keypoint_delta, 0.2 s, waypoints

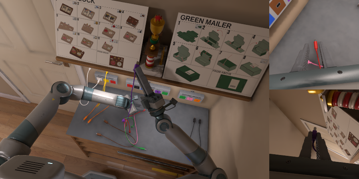R 39 619 473, -47 -59 66, -29 81 51, 12. L 96 1218 596, 55 80 24, 40 0 -92, 30. Base. Camera 1285, 4 85 52, 100 -4 0

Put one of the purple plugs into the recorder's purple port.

R500500500496509506503490494 L506512501499500499500500500 B500500500
